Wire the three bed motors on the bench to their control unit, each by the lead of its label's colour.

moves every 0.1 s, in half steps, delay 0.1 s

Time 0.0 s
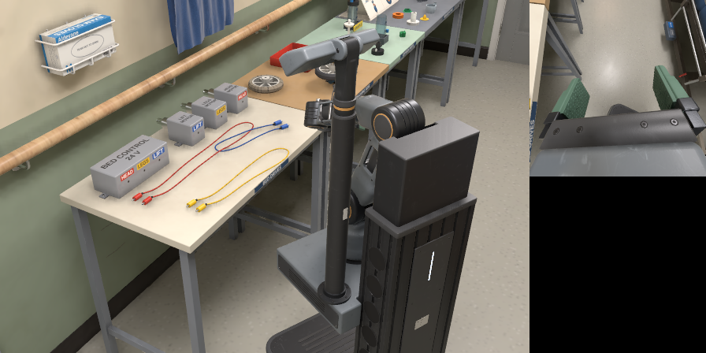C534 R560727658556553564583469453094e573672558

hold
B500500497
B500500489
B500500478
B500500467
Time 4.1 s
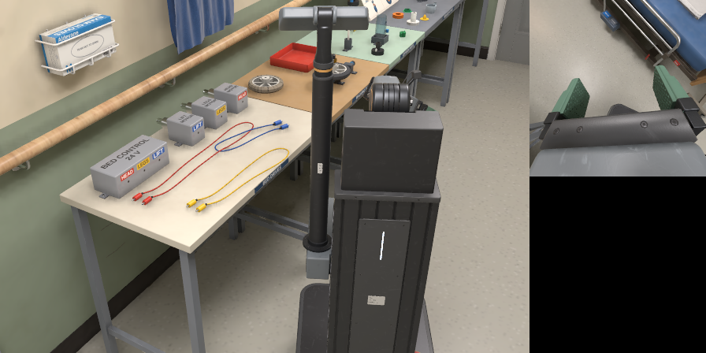C534 R622727674583553519540469413094e573672584

B516501570
B517501574
B517502577
B518502579
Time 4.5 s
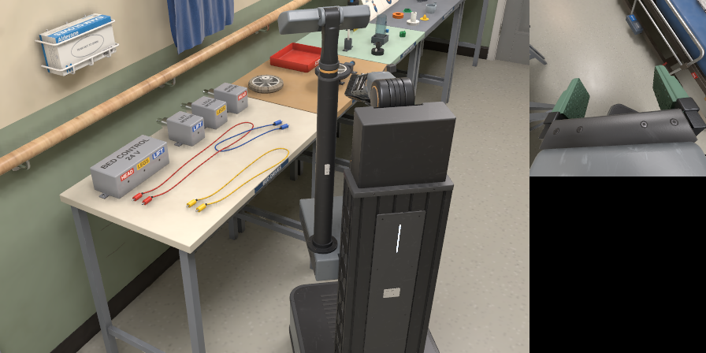C534 R604727690577553537557469424094e576672591

B518502580
B519502580
B519502582
B519502581
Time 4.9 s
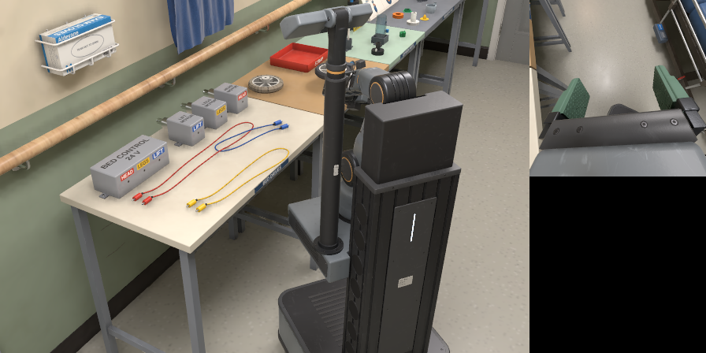C534 R580727702565553555575469441094e578672600

B518502579
B517502577
B517502575
B517502571
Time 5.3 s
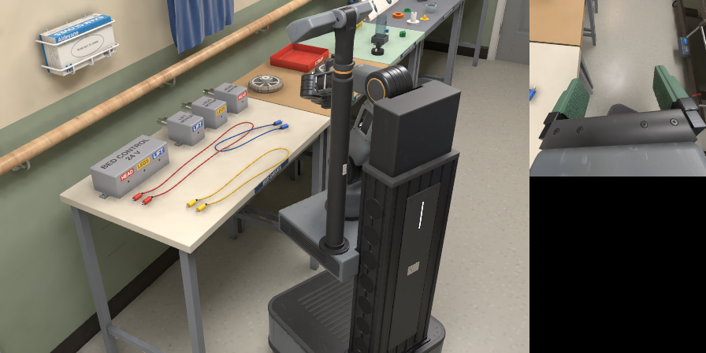C534 R555727709550553569587469461094e577672609

B516502566
B514502562
R500500500 B513501557
B512501552
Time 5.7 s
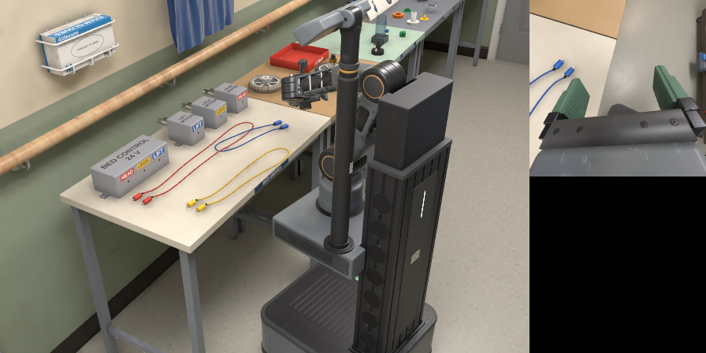C534 R533727709535553578593469479094e575672617

B510501546
B508501540
B507501533
B506501526
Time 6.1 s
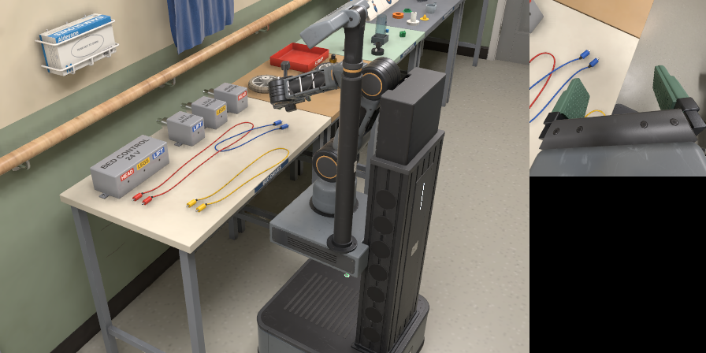C534 R518727707524553581595469492094e572672621

B504501518
R502500500 B502501511
hold
hold
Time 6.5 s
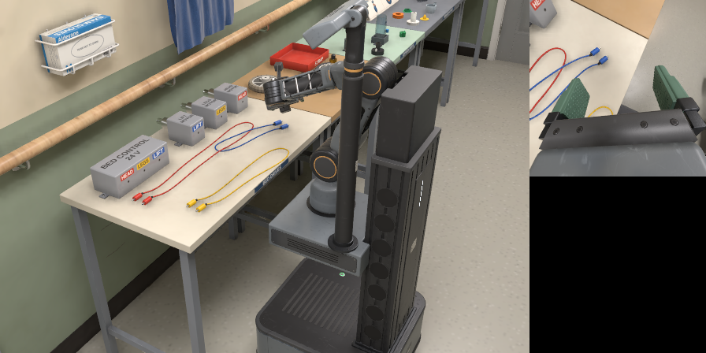C534 R514727706520553582595469496094e571672623

hold
R486502489495502503500 B500500500
R470506476489506506492
R448510462480510509500
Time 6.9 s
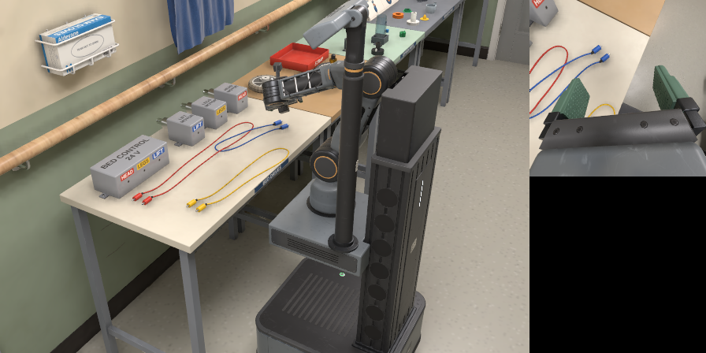C534 R512727704520555581596471496094e571672624

R430514449471514513486
R417516441467516517500
R414518436467516517494
R412520434466516518500
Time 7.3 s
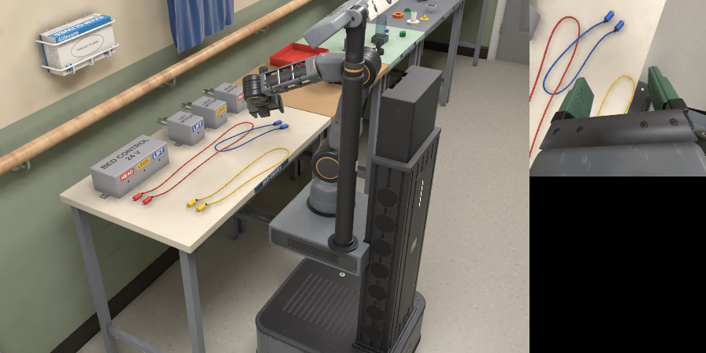C534 R496730693521573565597480491076e562668632

R410520434464516518494
R410520436464516518500
R410522436464516518494
R410522434464516518500
